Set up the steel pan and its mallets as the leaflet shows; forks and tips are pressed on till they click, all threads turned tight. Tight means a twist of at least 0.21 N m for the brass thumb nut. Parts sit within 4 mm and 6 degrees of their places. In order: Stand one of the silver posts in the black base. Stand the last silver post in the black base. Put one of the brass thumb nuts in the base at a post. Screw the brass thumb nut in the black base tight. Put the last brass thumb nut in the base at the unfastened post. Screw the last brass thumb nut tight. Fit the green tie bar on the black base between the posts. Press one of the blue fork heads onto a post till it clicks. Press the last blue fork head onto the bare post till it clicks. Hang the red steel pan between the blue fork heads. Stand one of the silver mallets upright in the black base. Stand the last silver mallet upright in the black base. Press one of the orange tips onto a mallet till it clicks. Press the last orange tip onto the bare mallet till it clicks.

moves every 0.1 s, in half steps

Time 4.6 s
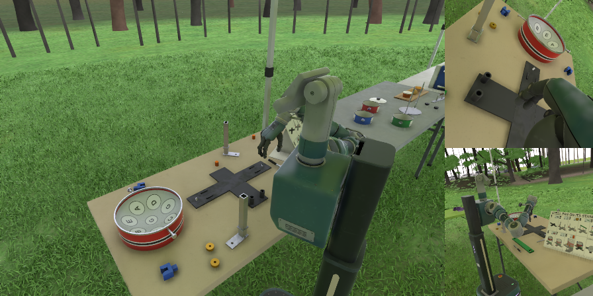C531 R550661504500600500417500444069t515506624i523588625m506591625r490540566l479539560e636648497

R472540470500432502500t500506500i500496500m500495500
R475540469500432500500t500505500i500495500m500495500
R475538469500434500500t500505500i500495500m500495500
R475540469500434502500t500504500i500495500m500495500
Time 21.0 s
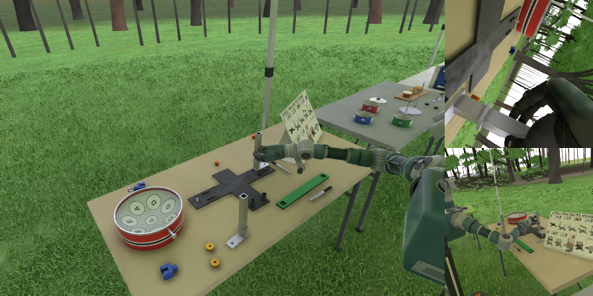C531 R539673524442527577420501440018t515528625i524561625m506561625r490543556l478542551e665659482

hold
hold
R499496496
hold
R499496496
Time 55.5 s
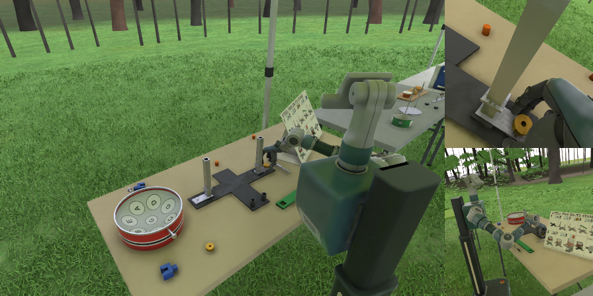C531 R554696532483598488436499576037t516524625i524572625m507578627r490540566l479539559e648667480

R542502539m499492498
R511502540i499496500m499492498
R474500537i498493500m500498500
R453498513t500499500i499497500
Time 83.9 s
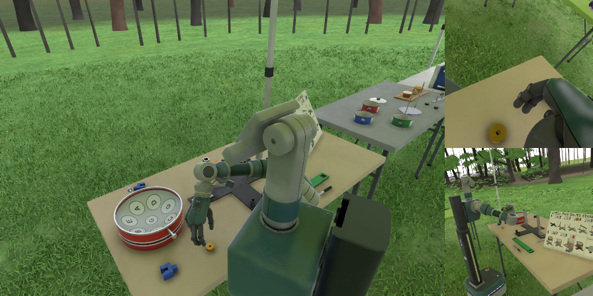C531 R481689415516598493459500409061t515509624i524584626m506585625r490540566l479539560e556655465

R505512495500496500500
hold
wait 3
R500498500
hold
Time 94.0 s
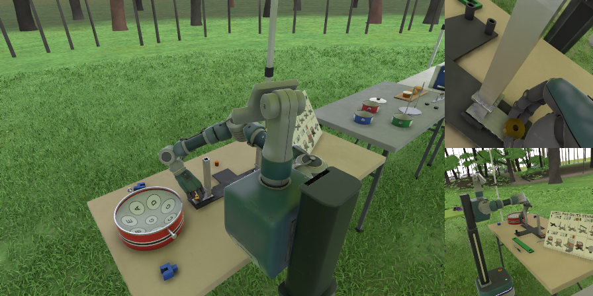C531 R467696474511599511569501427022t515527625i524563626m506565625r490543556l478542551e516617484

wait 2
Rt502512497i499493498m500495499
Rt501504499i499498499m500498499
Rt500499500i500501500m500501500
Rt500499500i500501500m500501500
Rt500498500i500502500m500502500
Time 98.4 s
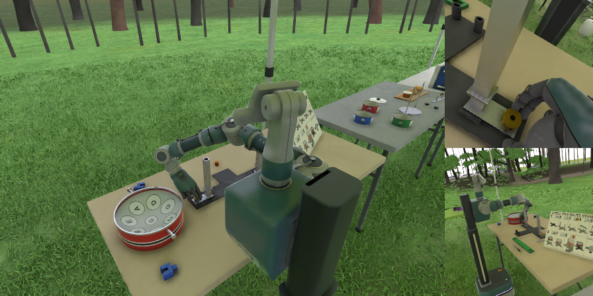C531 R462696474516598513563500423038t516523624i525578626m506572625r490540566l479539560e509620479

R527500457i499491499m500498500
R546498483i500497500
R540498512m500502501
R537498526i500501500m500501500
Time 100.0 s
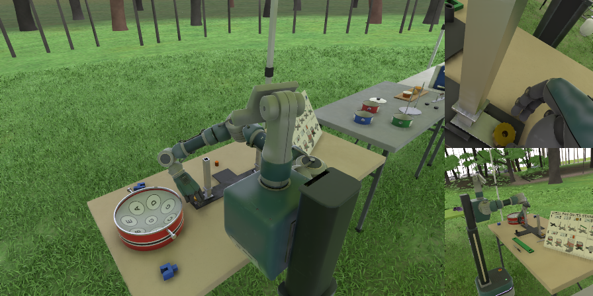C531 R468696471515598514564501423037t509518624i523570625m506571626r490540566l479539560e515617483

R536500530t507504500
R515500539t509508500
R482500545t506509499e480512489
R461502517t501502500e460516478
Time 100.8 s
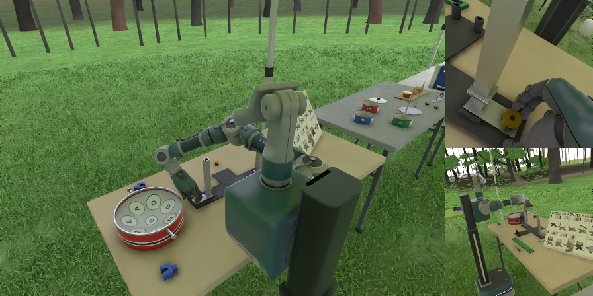C531 R462696474516598513563500423037t515523624i525578626m506572625r490540566l479539560e509620479

R527500459t500499500i499491499m500498500
R546498483i500497500m500500501
R541498510m500502501e532490520
R537500526i500501500m500501500e527492517
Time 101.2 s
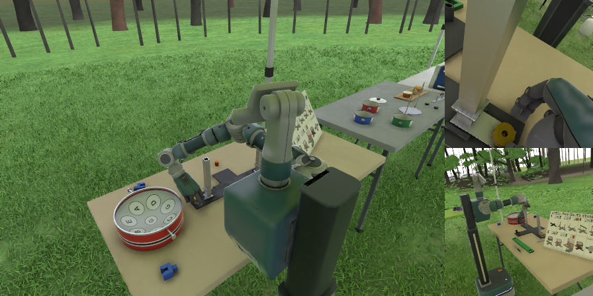C531 R468696471515598514564501423037t509518624i524570625m506571625r490540566l479539560e515618483

R536500530t507504500i500501500e529492516
R514500541t508508500e507508506
R482500545t506509499e480514489
R461500517t501502500
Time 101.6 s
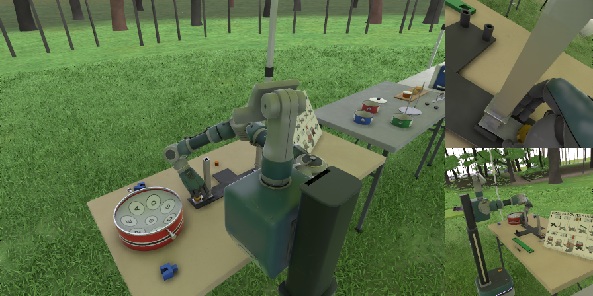C531 R471696479515598513563501422034t517523624i524571625m506571625r490540566l479539560e517618485

R455502480t499500500
R452498461
R456500460t498499500m498491498
R488500458m499491498e493498494
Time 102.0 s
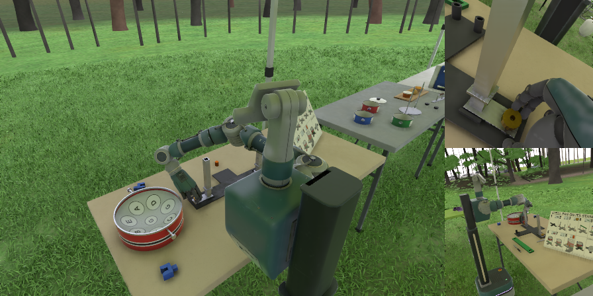C531 R463696474516598513563500423038t516523624i525578626m506572625r490540566l479539560e510621480

R527500457i498491499m500498500e521484516
R546498483i499496500e535480523
R541498510i500499500m500502500
R537500526i500501500m500501500
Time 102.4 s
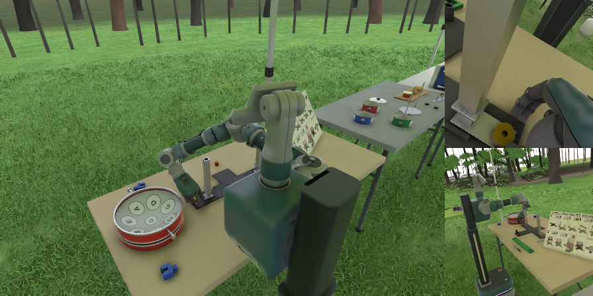C531 R468696470515598514564501423037t509519624i523570625m506570625r490540566l479539560e515617483

R536500530t507504500m500501500
R520502528t509508500
R495500521t507509500
R473500501t501503500
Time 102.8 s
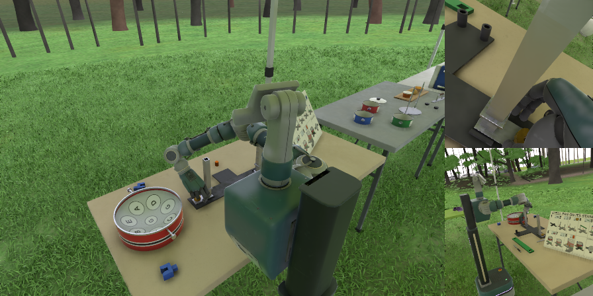C531 R472696477515598513563501422034t517523624i523571625m506571625r490540566l479539560e518618485

R465500483t499500500e466504479
R478500482e475504485
R492498492e491500494
Rt499499500
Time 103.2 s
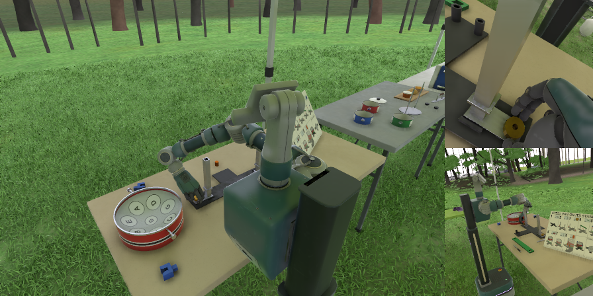C531 R467696474516598513563500423033t516523624i523571625m506571625r490540566l479539560e514619483

hold
R501500502
R509500523500498500500
R515498539
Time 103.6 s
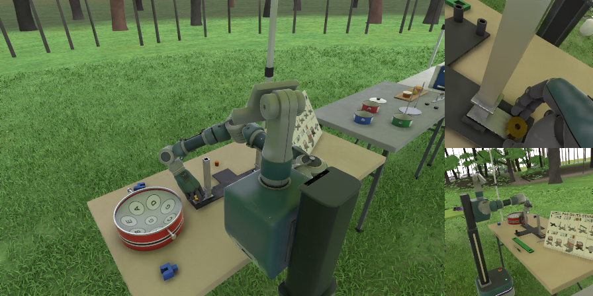C531 R468696476515598513564501423035t515522624i523571625m506572625r490540566l479539560e515619483

R499498518
R473500485500500500500m500496499
R454500464m500494499
R453500457m499491498e460510471
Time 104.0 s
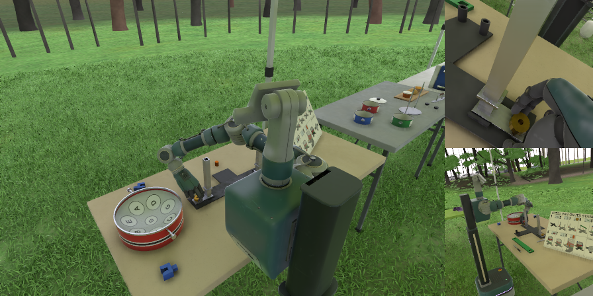C531 R465696476516598513564500423040t515522624i524576626m507578626r490540566l479539560e512621481

R487500455m500490498e486490490
R527500457i499492499m500497499
R546498483m500501500
R540498512i500499500m500503501
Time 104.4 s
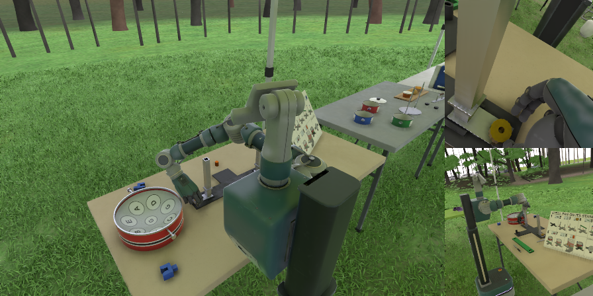C531 R467697469515598513564501423034t513521624i524571625m506569624r490540566l479539560e513618482

R536498528i500501500
R536500530t507505500
R513500538t509509500
R482500545t506509500e480514489
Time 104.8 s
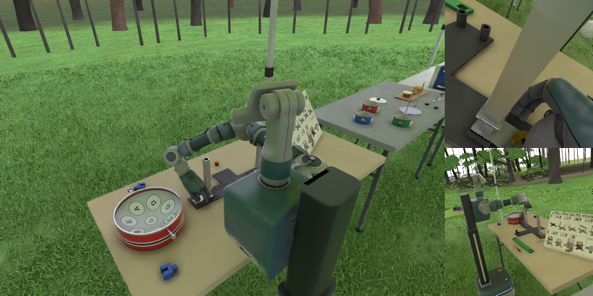C531 R472696477515598513564500423035t515521624i524572625m506571625r490540566l479539560e519618486

R461500517t501502500e456514477
R455500480t498499500e457510473
R452500461e456510470
R457500458m498492498
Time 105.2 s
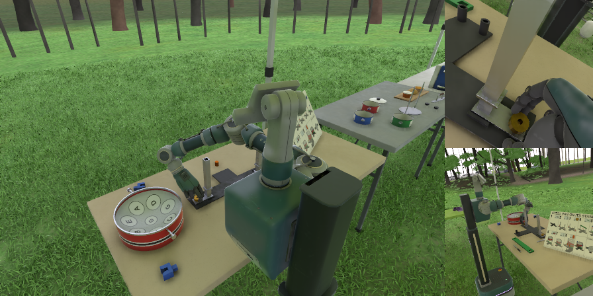C531 R465696476516598513564500423039t515523624i525576626m507578627r490540566l479539560e511620481

R488500456i499495500m499491498
R527500459i499491499m500497499
R545498485i500497500m500501500
R540498512
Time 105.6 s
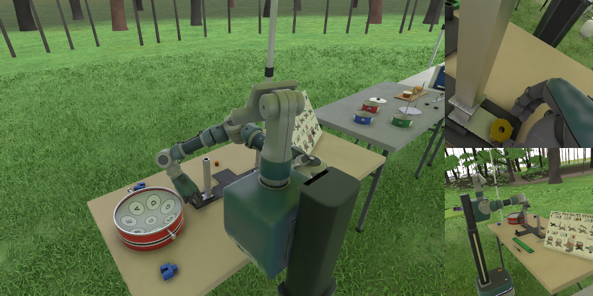C531 R467696470515598513564501423034t513521624i524570625m506570625r490540566l479539560e514618482

R537500526i500501500e525492517
R536500530t507504500
R515500539t508508500
R483500543t506508499
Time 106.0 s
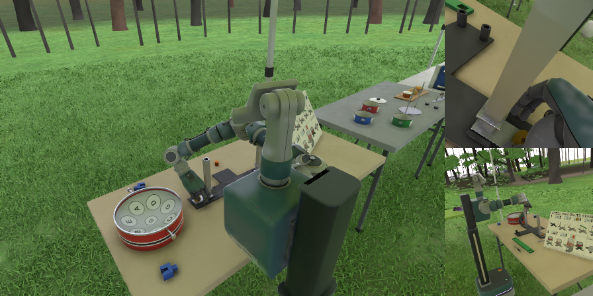C531 R472696477515598513564501423036t515521624i524571625m506572625r490540566l479539560e519617485

R461500517t501502500
R455500480t499500500
R452500461t498498500e454510470
R454500460m499491499e458508471
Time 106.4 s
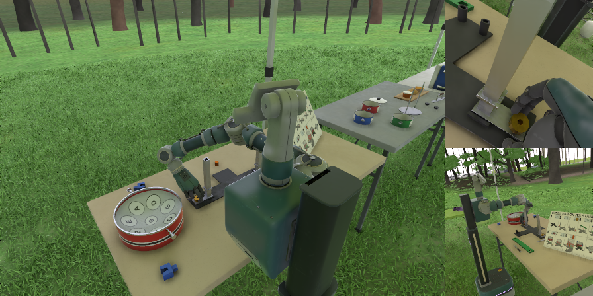C531 R465696477516598513564499423039t516523624i525575626m507578626r490540566l479539560e512620481

R487498455t499499500m499491499e487496493
R525500457i497491499m500497499e523484516
R545498485i499497500m500501500
R542498513
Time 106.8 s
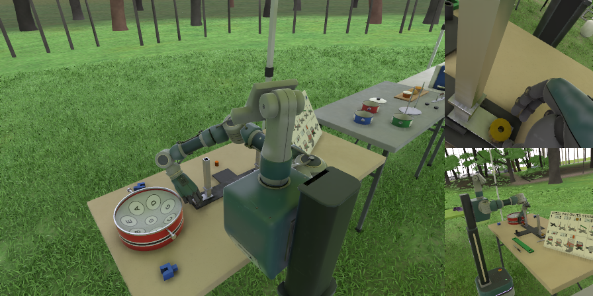C531 R466697470515598513564500423035t513521624i523570625m506570625r490540566l479539560e513618482

R537498526i500501500
R536500530t507504500
R514500541t511508500
R486500546t508510500e480510489
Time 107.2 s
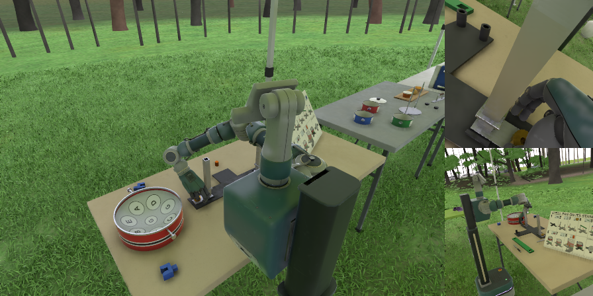C531 R472696477515598513564500423036t515521624i523571625m506571625r490540566l479539560e519618486

R463500517t501503500
R455500480t499499500
R451498459t498498500
R453498457t498498500m498492498
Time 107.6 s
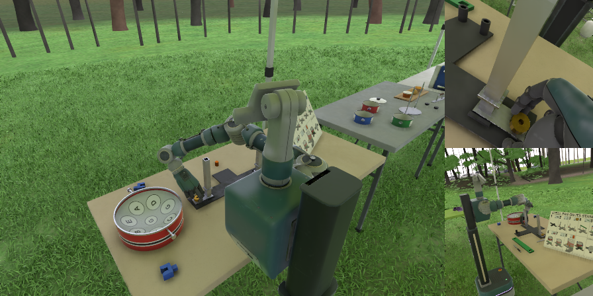C531 R465696477516598513564500423039t516523624i525574626m507579627r490540566l479539560e512620481

R485500453m498490498e490494491
R524502454i498492499m500496499
R545498485m501500500
R542496513i500499500m500502500
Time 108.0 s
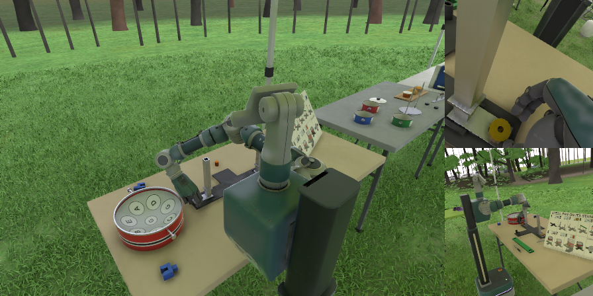C531 R466696470515598514564501423034t513522624i524571625m506570625r490540566l479539560e513618482

R537500526
R536502530t508503500m500501500
R521502532t515505501
R499502527499500498500t516510500e487508495
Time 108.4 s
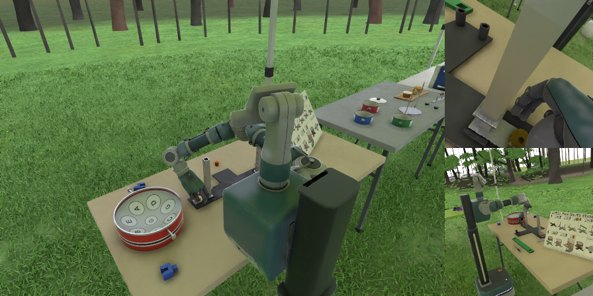C531 R472696475515598513564501423037t513519624i524571625m506572625r490540566l479539560e519618485

R478500505498492501500t505505500
R471502484497480505500t498500500
R478502480497460503500
R491500487498446501500e470492480
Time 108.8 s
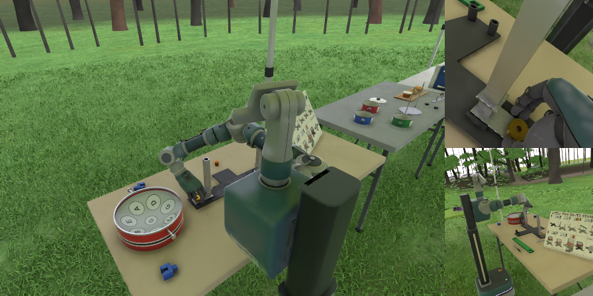C531 R468697475511599513575500434033t516523624i524571625m507572625r490540566l479539560e514618483

R498500491500440500500
R501498496500446500500
R501498496500466500500
hold
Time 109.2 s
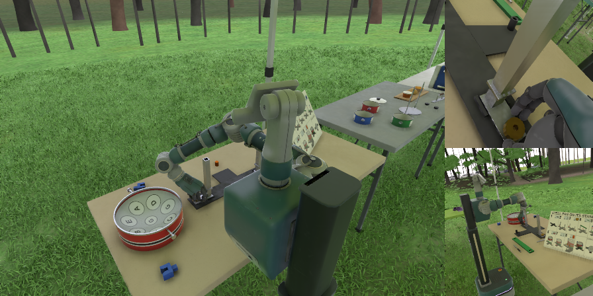C531 R467697474506599515594500465034t516523624i524571625m507572625r490540566l479539560e511616480

hold
R500500498
hold
R501500496
hold
R501500496
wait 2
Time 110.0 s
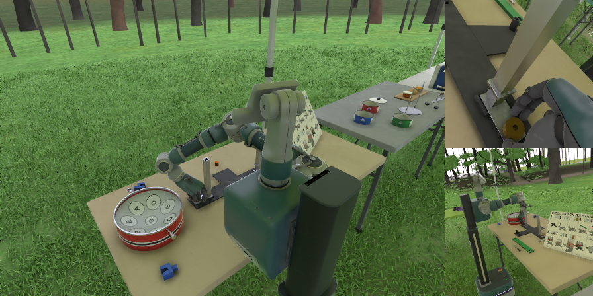C531 R467697474506599516594500465034t516523624i524571625m507572625r490540566l479539560e511616480

hold
Rt499504500i500496500m500496500
hold
Rt500504500i500496500m500496500
Rt500499500i500496500m500496500
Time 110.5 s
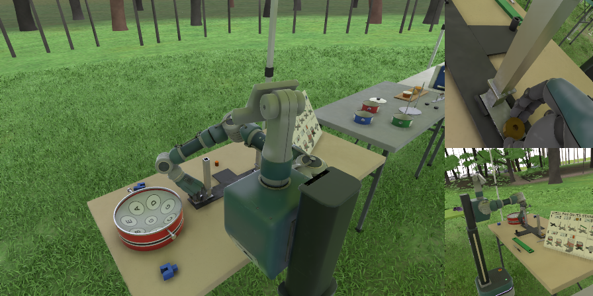C531 R467697474506599516594500465027t515525624i524566625m507567625r490540566l479539560e511616480

Rt500499500i500496500m500496500
Ri500496500m500495500
Rt500507499i500498499m500498499l500500499
Rt502519495i499493498m499493497r500500498l500500498
Rt503529490i498488496m499488494r500500497l501500497
Rt503530489i498486495m499486494
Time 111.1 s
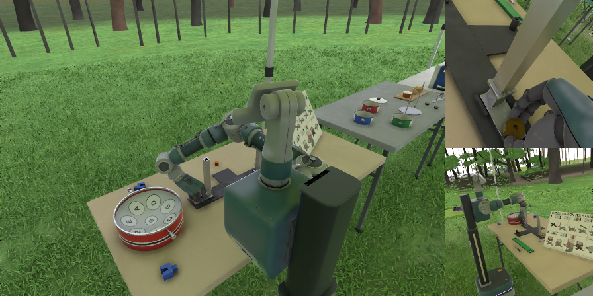C531 R467697474506599516594500465023t515527624i524564625m506565625r490540564l479539558e511616480

R499500498500510500500i498485495m500485494r500500497l501501497
R497500497502532499500r500500497
R497500497502548499500l500500498e503512503
R497500497502554500500r500500497l500500498
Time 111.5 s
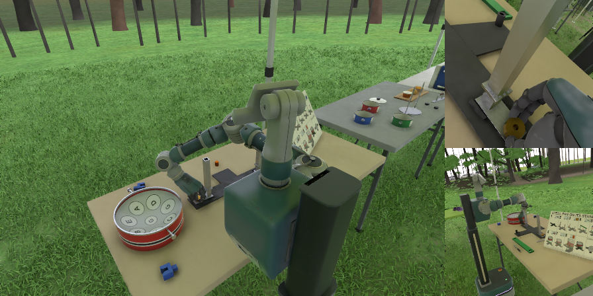C531 R467697474510598515585500447021t513528624i525563625m507565625r490540561l479539555e511618481

R497500497500554500500
R497500497500554500500t508528490m498484493r500501497l500501498
R497500497500554502500e521510516
R497500497501556502500t512528490m498483492l500501498
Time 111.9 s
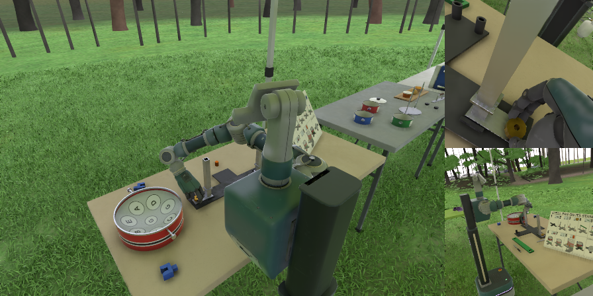C531 R467697475515598510559500419020t508529623i525562625m507566625r490541558l479540553e516620484

R497500497502556500500t513527490i496487495r499501499
R497500497500556500500t515527490r499501499l500501499
R499500498500544502500
R497500495500524502500t517527490i496486495m498482492r500501499l500501499
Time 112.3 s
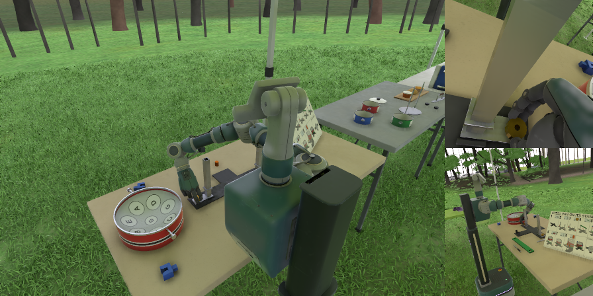C531 R468697475517598505527500404020t507530623i525562625m507567625r490542557l478541551e523621488

hold
R495500495t520528490r500501499
hold
Rt511515497i498493498m499491497
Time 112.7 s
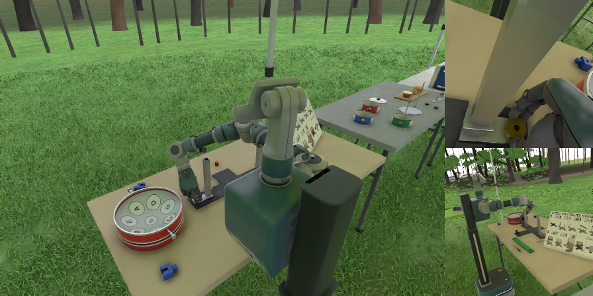C531 R467697474517599504525500403020t509529623i524563625m506564625r490543556l478542551e523621488

Rt499500500i500499500m501500500
Rt497500500i500499500m501504501
Rt497499499i500500499m501505501
Rt499499499i500501499m500504500
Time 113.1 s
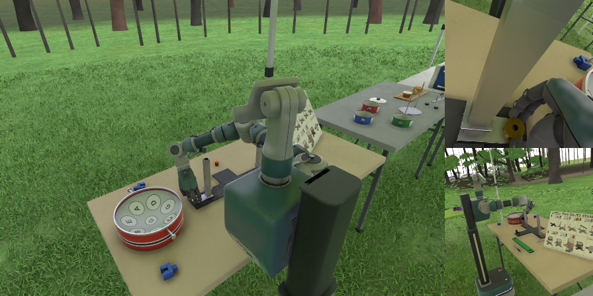C531 R467697474517598504524500403025t507527623i525565625m507567626r490543556l478542551e523621488

Rt500498499i500502499m500504500
Rt504494500i500507500m500505500r500500503l501498502
Rt506495501i499507500m500503500r500499504l501498506
Rt506497502i499505501r500498507l500499504
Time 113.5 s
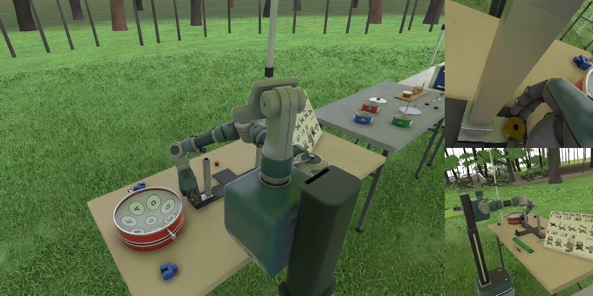C531 R467697475517598504524500403035t511522623i524571625m507572625r490542559l479540554e523621488

Rt504499502l500499503
R500500498500486500500t503500501r500500503l500500502
R501500496500460500500r500500502
R500498494500432500500r500500502l500500502e455496474
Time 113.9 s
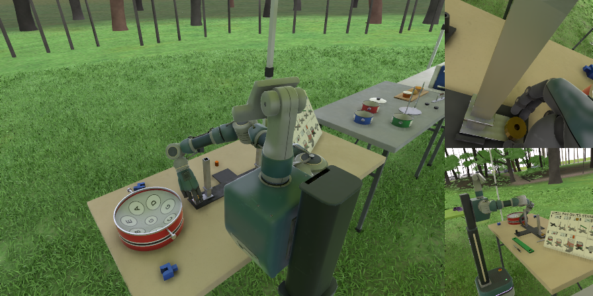C531 R467697475516599507541500409036t514522625i524572626m507572625r490541564l478540557e521622487

R500498494502408500500r500500502
R501498494502398500500r500500502l500500502e452486471
R503498495500402498500
R503498497500428498500l501500501e479484484
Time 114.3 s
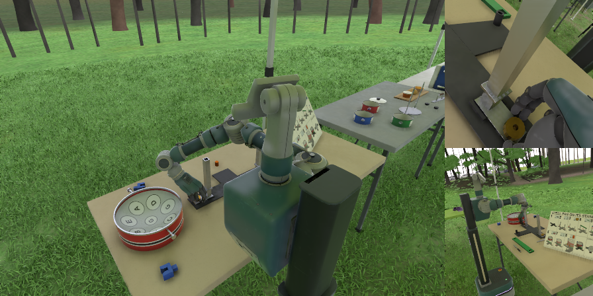C531 R467697474508598516590500456036t515522625i524572626m507572625r490541566l478540559e512619482

R503500497500466500500
R500498498500492500500
hold
hold
hold
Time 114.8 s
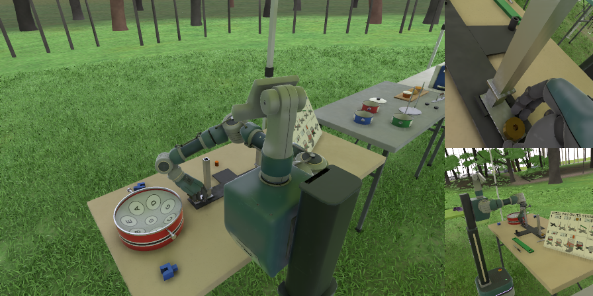C531 R467697474506598516593500464036t515522625i524572626m507572625r490541566l479539559e511618481

R500500498t500504500i500496500m500497500
Rt500506500i500494500m500495500
Ri500494500m500495500
Rt500506500i500494500m500495500
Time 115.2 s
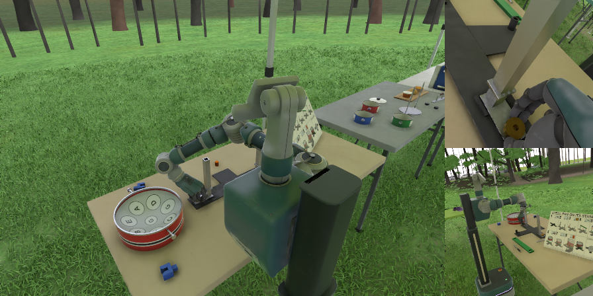C531 R467697474506598516593500464026t515526625i524566626m507567625r490541566l479539559e511618481

Rt500501500i500494500m500495500
Rt500502500i500498500m500499500
Rt501513496i499494498m499495498r500500499
Rt503526491i498489496m499490495r500500497l500500497
R499500498500502500500t504533486i497485494m499486493
